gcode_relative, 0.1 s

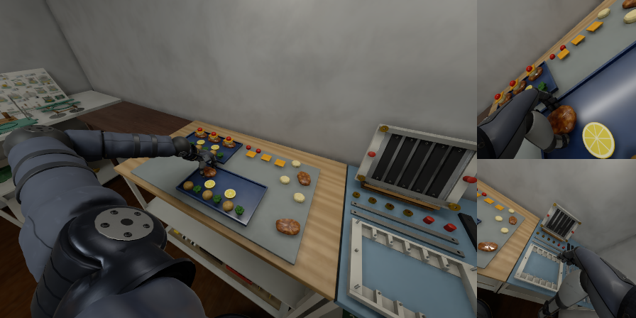R 334 -152 369, 0 0 -100, 100 0 0, 96, tips 15 -12 123, 21 106 124, 4 106 125, -13 107 122, -28 104 102. L 443 524 35, 0 0 -100, -98 -18 0, 53, tips 15 -11 124, 24 -79 125, 6 -80 126, -10 -41 60, -21 -40 54. Base. Camera 115 56 560, 59 50 -63, 65 -76 0

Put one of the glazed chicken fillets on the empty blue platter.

T2 G91 G1 X0.1 Y0.1 Z2.8 A0.0 B0.0 C0.0 S61.3
T2 M100 (thumb) 0.0 1.6 0.0
T2 M100 (index) 0.0 -1.7 0.0
T2 M100 (middle) -0.2 -1.8 0.0
